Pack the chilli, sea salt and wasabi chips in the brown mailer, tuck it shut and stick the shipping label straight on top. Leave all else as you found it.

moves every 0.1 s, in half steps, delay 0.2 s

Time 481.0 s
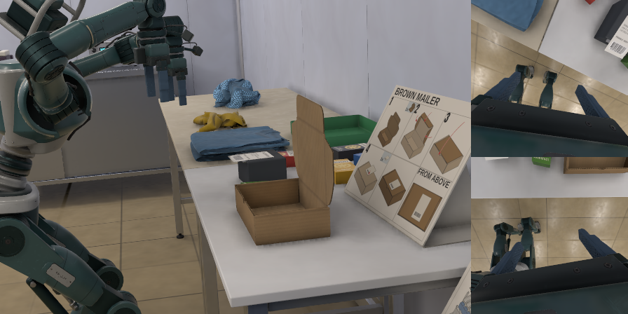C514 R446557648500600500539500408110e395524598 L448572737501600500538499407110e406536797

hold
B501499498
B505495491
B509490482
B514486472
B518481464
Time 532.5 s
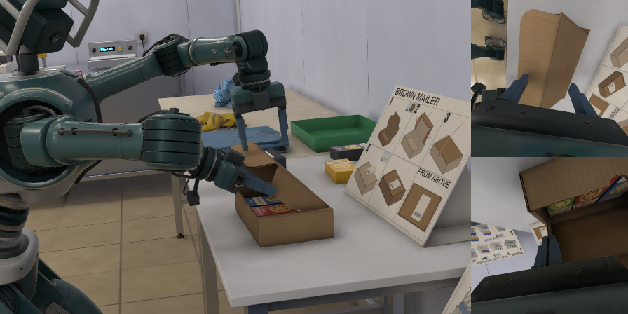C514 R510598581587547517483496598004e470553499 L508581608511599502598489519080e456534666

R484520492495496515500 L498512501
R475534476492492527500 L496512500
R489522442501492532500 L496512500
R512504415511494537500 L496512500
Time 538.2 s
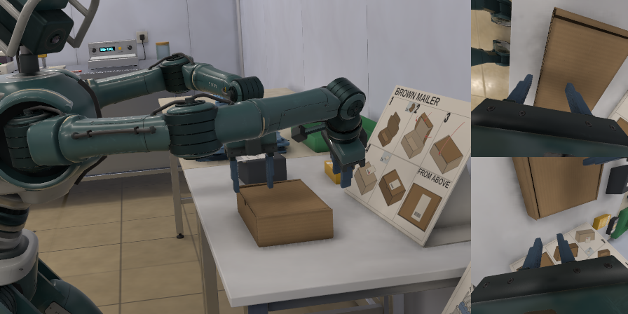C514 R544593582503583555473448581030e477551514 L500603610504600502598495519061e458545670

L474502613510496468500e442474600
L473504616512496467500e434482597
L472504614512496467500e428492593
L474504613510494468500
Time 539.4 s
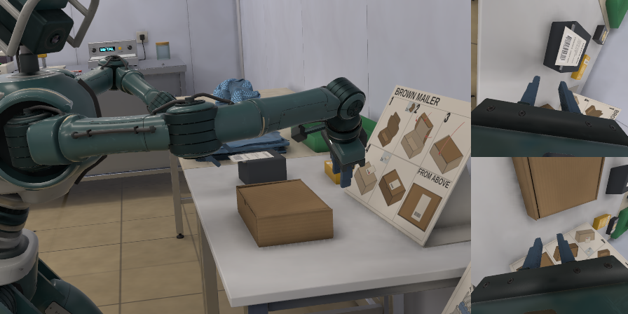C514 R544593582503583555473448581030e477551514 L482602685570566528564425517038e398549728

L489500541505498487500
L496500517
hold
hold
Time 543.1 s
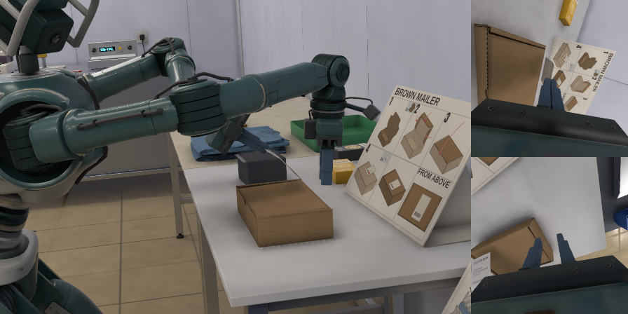C514 R535591570496600500508501400030e479544523 L510584617578557526557418511000e454535674

R499500498500484496500 L507500471499502498500
L502500490
hold
hold
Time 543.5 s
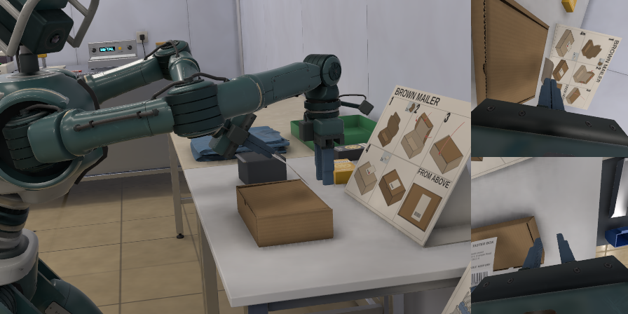C514 R535591569500600500522500402030e478544520 L512584609578557526556418511000e456536667

L500520496500502500500
R499500503 L499542492500504500500
L492552490
R498500505 L482550493
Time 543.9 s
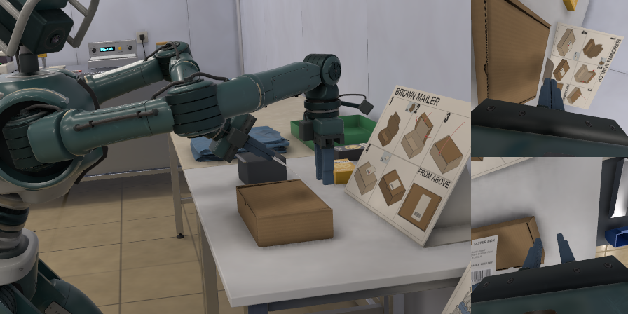C514 R535591570500600500521500402030e478544520 L512589608579557524556418510000e457538666

R493506525 L476548495
R488512553 L475550497
R480516582 L480548498
R475518601 L484542498
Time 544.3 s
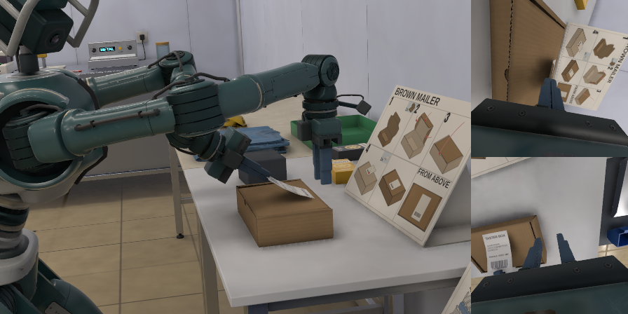C514 R533593575500600500521500402030e479544523 L508599606579557524556418510000e459544664

R474522609500502500500 L491524499
R474526609 L497508499
R475534601 L500500500
R479544589
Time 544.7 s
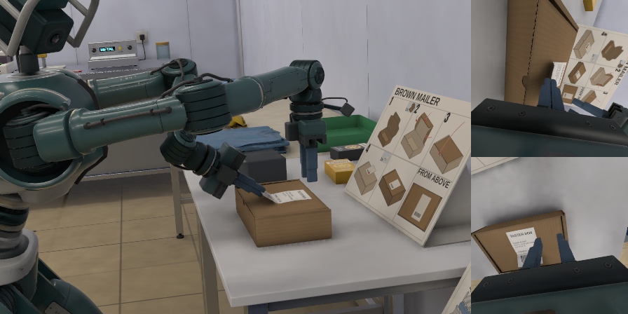C514 R527597598500600500520500402030e481546539 L506605606579557524556418510000e459547663

R484550561 L500500500
R491548536
R497540514
R500530504
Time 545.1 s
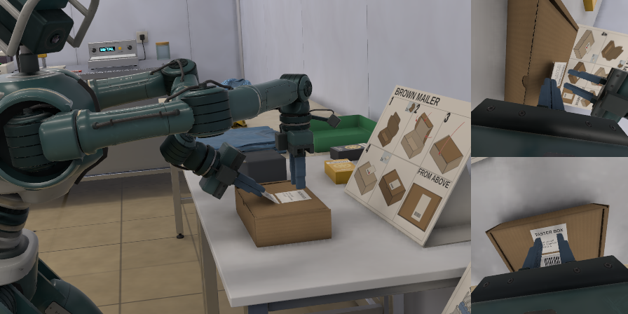C514 R524607612500600500520500402030e481551550 L506605606579557524556418510000e459547663

R502518499
hold
hold
L500502500501500502512
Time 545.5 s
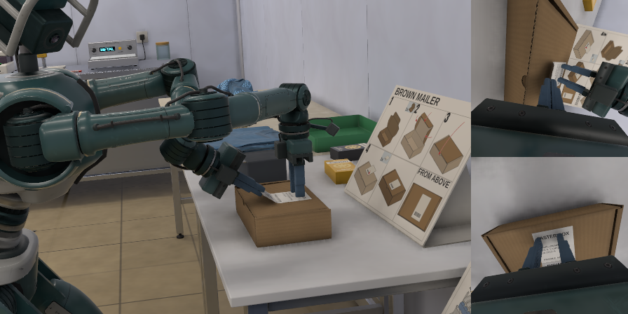C514 R524610613500600500520500402030e481553551 L506605606579556524556418510000e459547663

L500502500
hold
L496500500
L478490499
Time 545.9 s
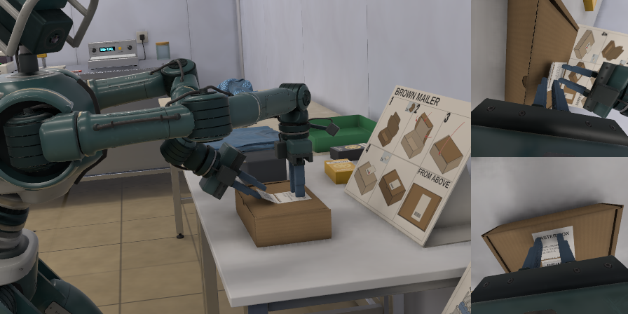C514 R524610613500600500520500402030e481553550 L506605606579557524556418509012e459547663

R499510498 L458480503499500503528
R495498498 L462482538496500517500
R485486495 L474488578495500535500
R469486493 L479490604493500544500e457472620
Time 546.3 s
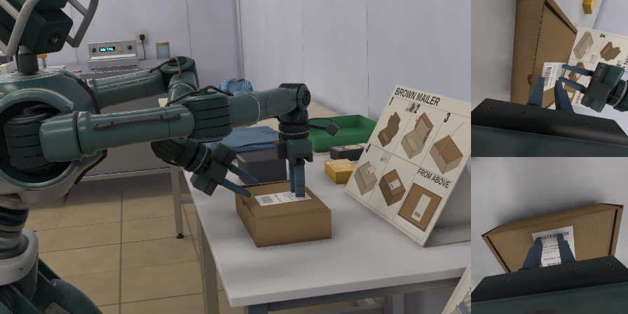C514 R523610612500600500520500402030e481553550 L499603609576561523560421510030e458545667

R458498494e502484469 L478488613492500549500
R472514495e501498478 L476488614492500549500
R490520498e501508493 L477488610493500546500
R499516498 L483490588494500537500
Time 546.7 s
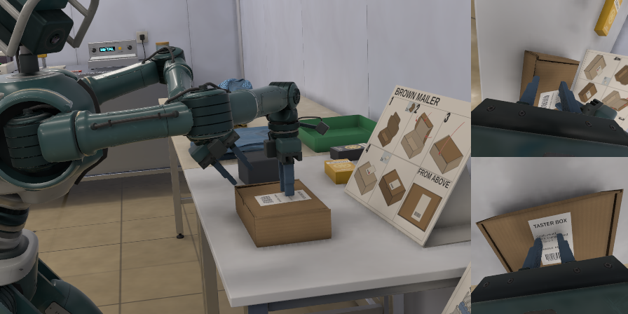C514 R517609611500600500520500402030e481551544 L494600632551584519583447514040e447540693

R500510500 L488494564496498528500
R495496498 L495496535498498516500
R486484497
R472486495
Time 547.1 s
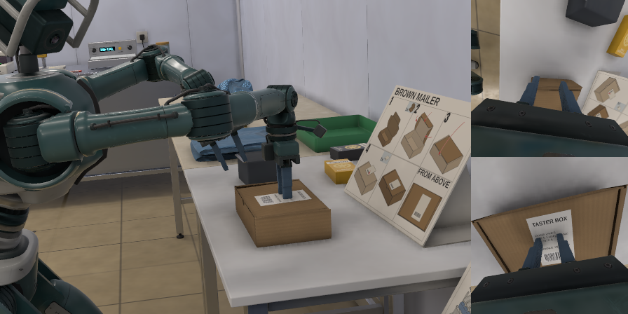C514 R516610611500600500520500402030e481551544 L491598647532593515593466516040e438540704

R460500493
R472516495
R490522498
R500516500
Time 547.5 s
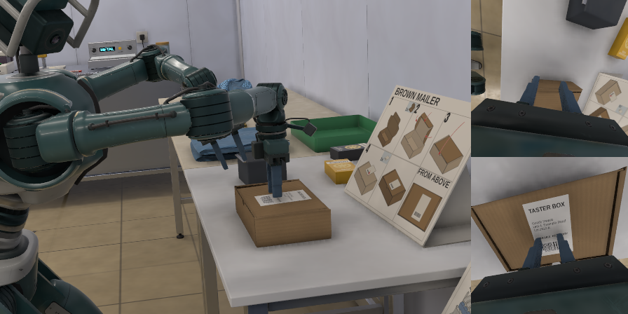C514 R510609609500600500520500402030e481550540 L491598647532594516593466516040e438540704

R500508500
R495496498
R486484497
R470486495
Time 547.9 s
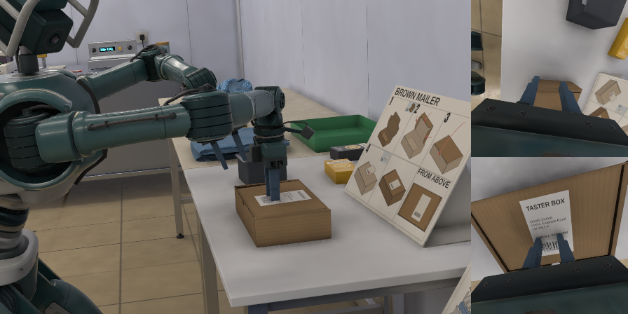C514 R510610609500600500520500402030e481551539 L491598647532594516593466516040e438540704

R460500493
R472514495
R490520498
R500516500
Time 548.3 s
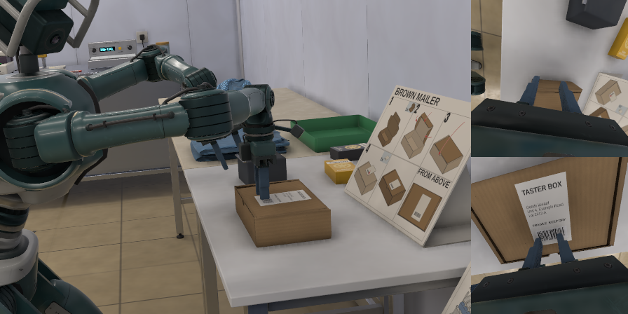C514 R503610608500600500520500402030e481550536 L491598647532594516593466516040e438540704

R502506499
R502484499
R502458495
R505432476
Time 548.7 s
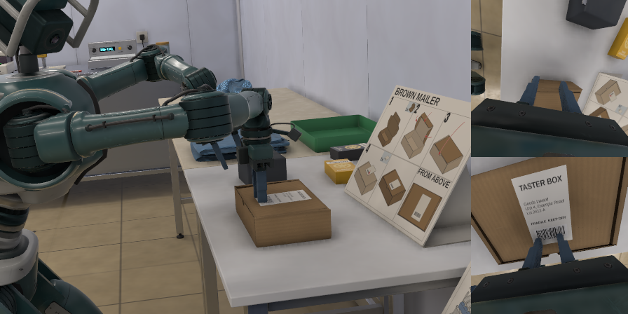C514 R503610608500600500520500402030e481550536 L491598647532594516593466516040e438540704

R507426449500500500530
R509438424
R512454410
R514464405
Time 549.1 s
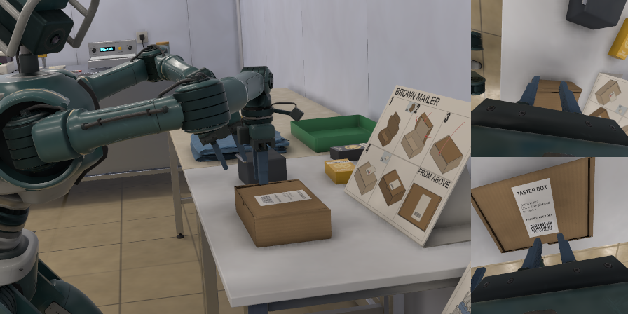C514 R504595598500600500520500402040e479543527 L491598647532594516593466516040e438540704

R512466410e474482428
R508472427e477484445
R506480448
R504490472
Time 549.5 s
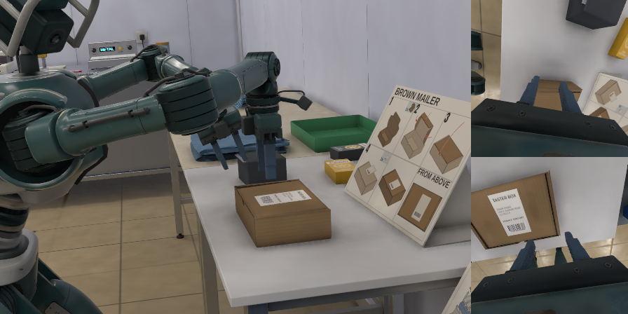C514 R507588579501600500520500402060e474540511 L491598647532594516593466516040e438540704

hold
hold
hold
hold
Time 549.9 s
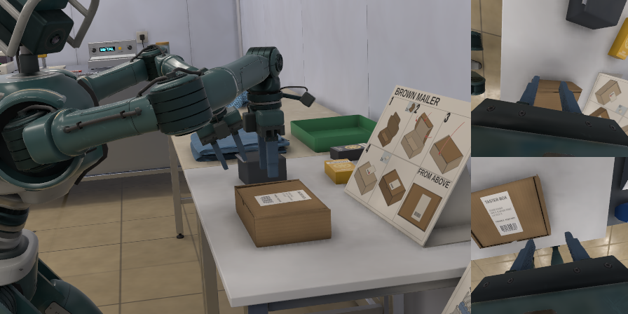C514 R507587576500600500520500402060e473540509 L491598647532594516593466516040e438540704

hold
hold
hold
hold
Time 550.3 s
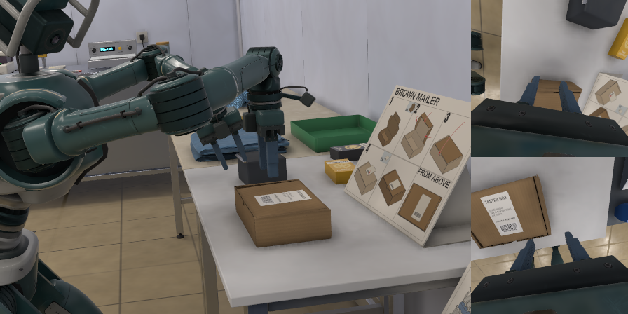C514 R507587576500600500520500402060e473540509 L491598647532594516593466516040e438540704

hold
hold
hold
